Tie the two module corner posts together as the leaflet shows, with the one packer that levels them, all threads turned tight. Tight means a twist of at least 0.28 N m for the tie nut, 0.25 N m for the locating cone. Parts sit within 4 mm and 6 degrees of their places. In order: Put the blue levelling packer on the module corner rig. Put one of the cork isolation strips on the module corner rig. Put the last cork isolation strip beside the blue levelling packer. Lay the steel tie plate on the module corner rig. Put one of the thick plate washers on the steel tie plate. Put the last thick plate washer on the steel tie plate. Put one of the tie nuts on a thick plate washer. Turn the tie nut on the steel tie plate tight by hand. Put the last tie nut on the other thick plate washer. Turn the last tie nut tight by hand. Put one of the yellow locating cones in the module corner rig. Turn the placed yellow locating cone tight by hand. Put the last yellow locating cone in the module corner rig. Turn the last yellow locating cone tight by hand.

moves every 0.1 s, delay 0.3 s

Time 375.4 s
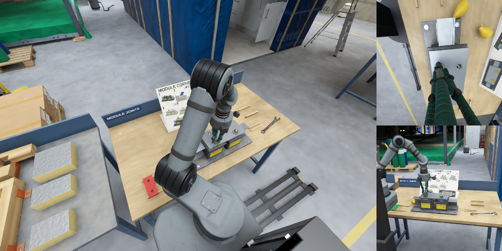C549 R536671373499600499406499533018e514556338

R499501500500446499500
R499500500500446500500
R500500500500446500500e499501498
R500500500500446500500
R499500499500446500500
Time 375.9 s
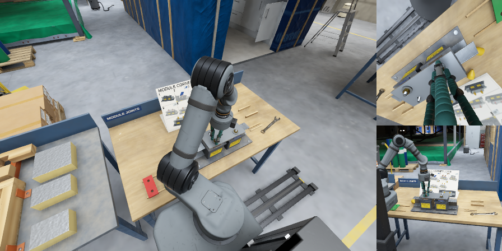C549 R536671373500600500423500436027e514555338

R500500500500446500500
R501500500500446500500
R500500500500446500500
R500500500500446500500
R500500500500446500500
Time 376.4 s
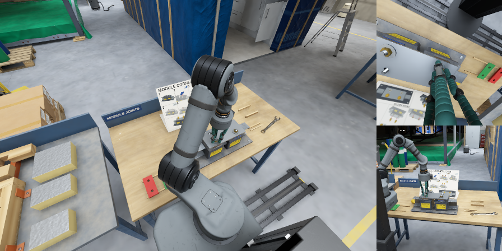C549 R536671373499600500516500401027e514554338

R500500500500446500500
R500500500500446500500
R500500500500446500500
R500500500500446500500
R500501500500446500500
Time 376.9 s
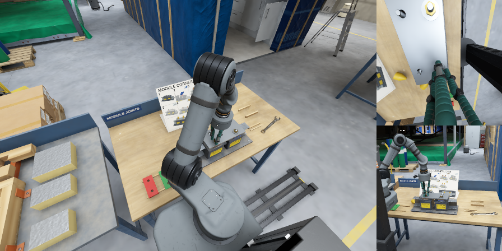C549 R536671373499600500596501472027e515553339

R500500500500446500500
R500500500500446500500
R500500500500446500500
R500500500500446500500
R500500500501446500500e500501500
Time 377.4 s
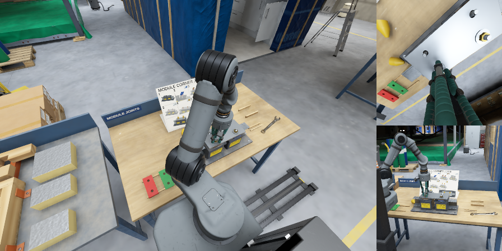C549 R536671373499600499573501568027e517551341

R500500500501446500500
R500500499500446499500
R500500500500450499500
R501500501500469500500
R500500500500489500500
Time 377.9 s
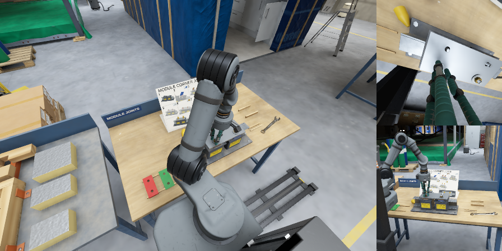C549 R536671373499600500479500598027e518551341

hold
hold
R500500500500524500483
R500500500500547500500
R500500500500554500500
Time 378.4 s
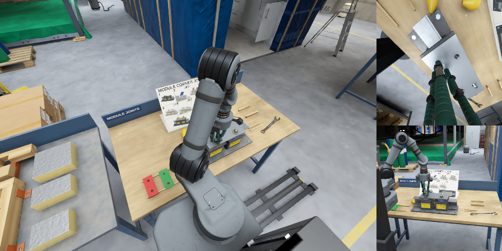C549 R536671373499600500443500582027e518551341

R501500500500554500500
R501500500500554501500
R501500500500554501500
R501500500500554500500
R501500500500554500500
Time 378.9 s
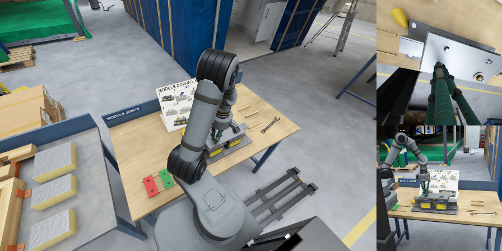C549 R536671373500600500516500599018e517551341

R501500500500554501500
R501500500500554501500
R501500500500554501500
R501500500500554500500
R501500500500555500500
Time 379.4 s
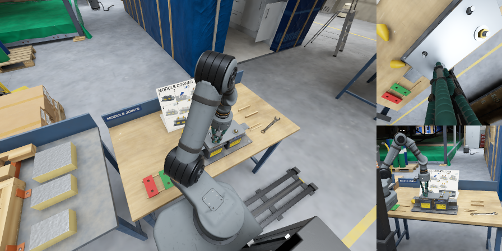C549 R536671373499600500593501537018e516552340

R501500500500553500500
R501500500500540501500
R500500500500486500500
hold
hold
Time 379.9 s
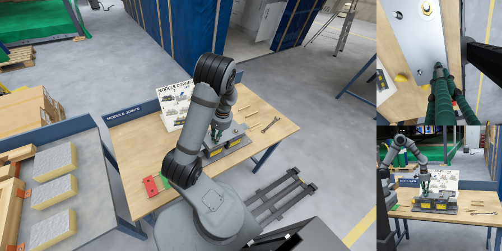C549 R536671373499600499581500442018e515553340

hold
hold
R501500500500509500500
R501500500500520500500
R501500500500526500500
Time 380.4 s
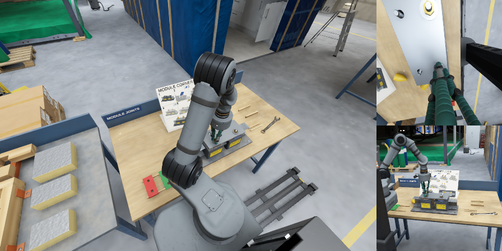C549 R536671373499600499588500452018e515553340

R500500500500525500500
R500500500501517500500
hold
hold
R500500500500503500510
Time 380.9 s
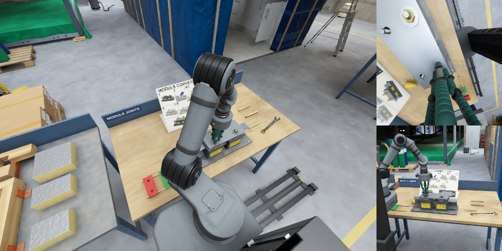C549 R536671373500600499567500426019e515553340

R500500500500503500508
hold
hold
hold
hold
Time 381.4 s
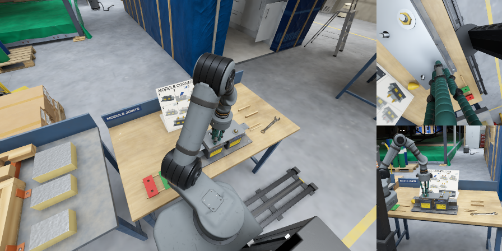C549 R536671373500600500564500423027e515553339

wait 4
R495486503500499500540
R490472507500498500540
R479471516500497500540
R469478526500496500540
R462492532500496500540
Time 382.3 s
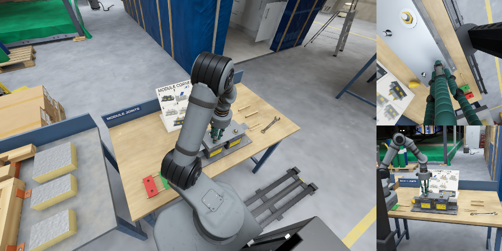C549 R534667374500600500565500424027e513552338

R459505533500496500540
R459516532500495501500
R462522531501495501500
R464528530501496501500
R466532528501496501500
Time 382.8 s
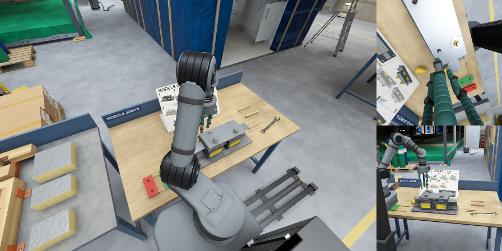C549 R514663391500600499571499429050e503554344

R469536525502496500500
R472538523502496500500
R478536518501496501500
R484533514501496501500
R491527509
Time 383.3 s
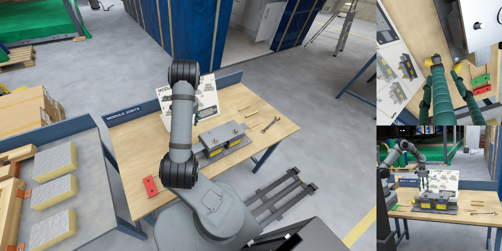C549 R497681405501600499576499435068e495568360

R495520504502499500500
R498511502
hold
hold
hold
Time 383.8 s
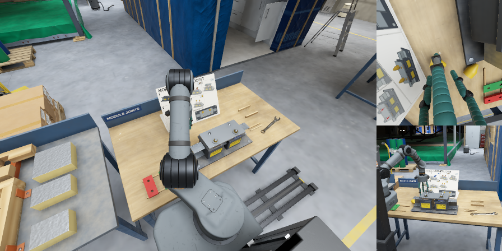C549 R492693408500600500578499438068e492577366

hold
R500508498500499501500
R500516497500498501500
R500520497500498500500
R500519499
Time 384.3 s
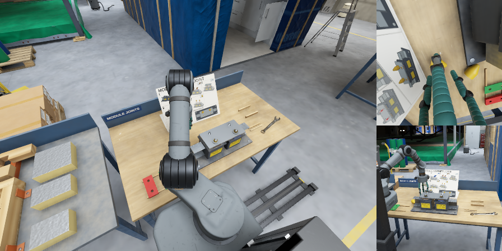C549 R492694409500600500579500438068e492578366

R500515500
R500510500
R500505500
hold
hold
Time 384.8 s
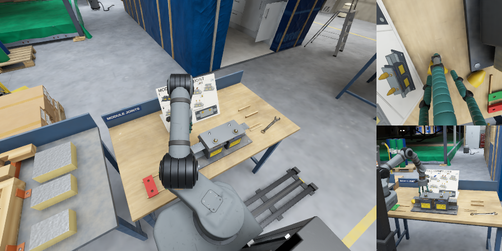C549 R492704408500600500580500440068e492584369

R500500500500500500468
R500499500
hold
hold
hold
hold
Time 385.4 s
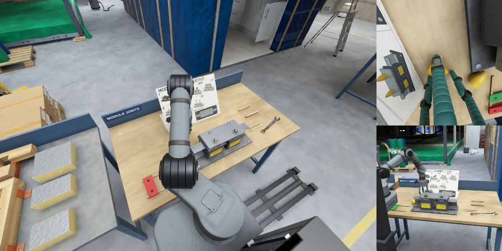C549 R492704408500600500580500440059e492584369

R501491500498497499500
R501482499495493497500
R504477500493489495500
R507477498491487494500
R510477499491486494500
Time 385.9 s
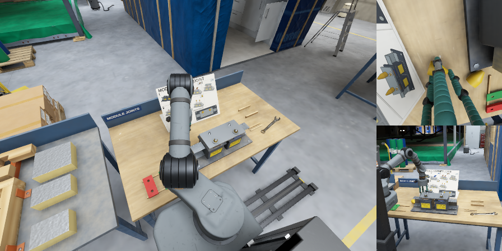C549 R492701407501600498582498443048e492583369

R513479499491486493500
R515480498490486493500
R515481498490486493500
R516482498490486493500
R518483498490487492500
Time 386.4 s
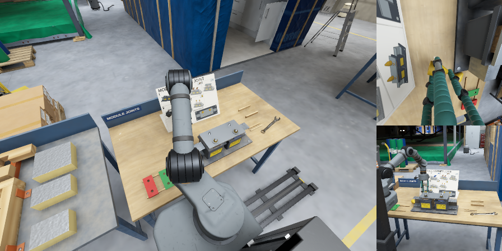C549 R497689407515597483592480467047e491581372

R519483498490487492500
R519483498490487492500
R520484498490487491500
R520485498490487491500
R520485498490487491500
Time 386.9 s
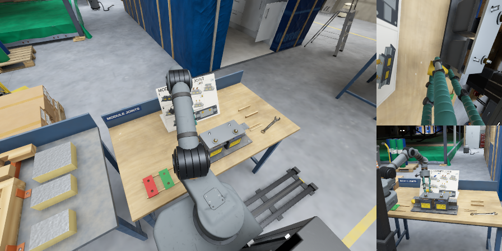C549 R507680405534589471593464497047e491583376

R522485498490488490500
R522485499490488490500
R522486499490488490500
R522487498490488490500
R523486498490488489500
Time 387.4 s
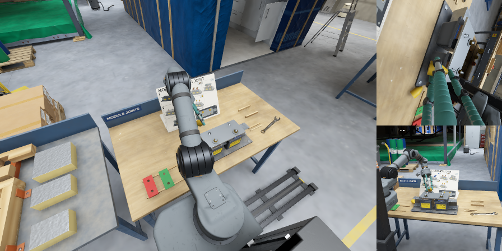C549 R518671405556576466583451527047e489587379

R524486499491489489500
R523487499491489489500
R524488498490489488500
R524488498490489487500
R524489499491490488500
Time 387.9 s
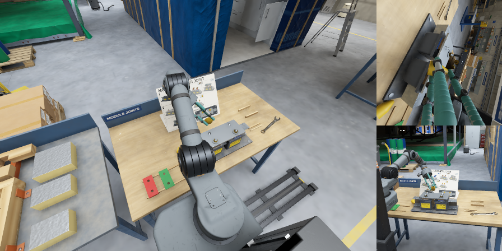C549 R531664404576557468564444553047e488589379

R524490499491490488500
R525490499492490487500
R525491499492490486500
R526494498492490486500
R525498498493491487500
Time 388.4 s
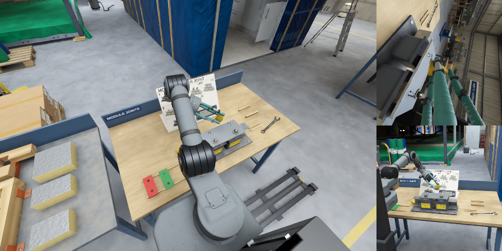C549 R546658403593530479535444575047e488591380

R521503499494493489500
R515507499495494490500
R508509500496495492500
R502509499498497495500
R500506500
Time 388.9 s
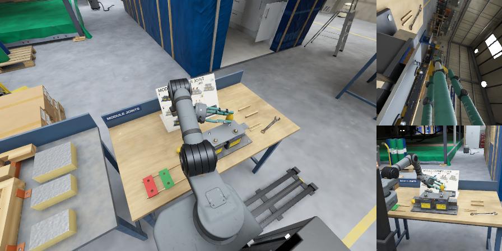C549 R557657403599507492511449585047e490597383

R500502500500499499500
hold
R500499499
hold
R499501499
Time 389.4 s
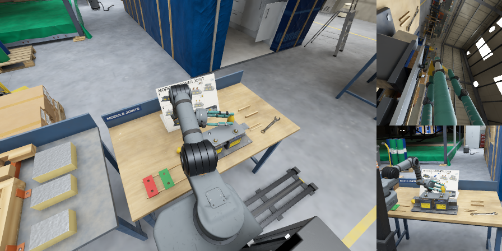C549 R559661403600500496503450587047e491605384

R498502499499501499500
R498503499
R499505500
R500505499
R500504499
R500504500
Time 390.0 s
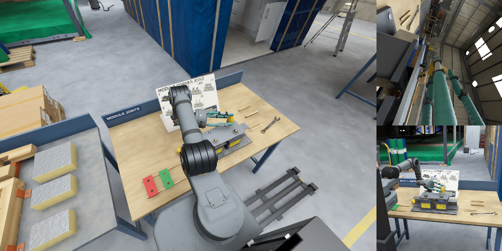C549 R558662403600500495504451587047e490606384

R500504500
R500504500
R500504500500499500500
R500504500
R500504500
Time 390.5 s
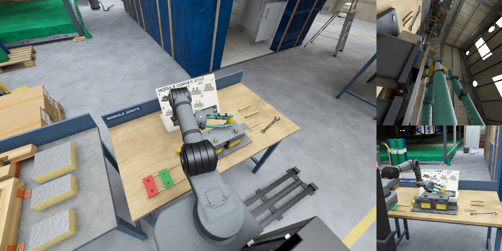C549 R558665402600500495504451587047e490610384

R500503500
hold
hold
R500500500
hold
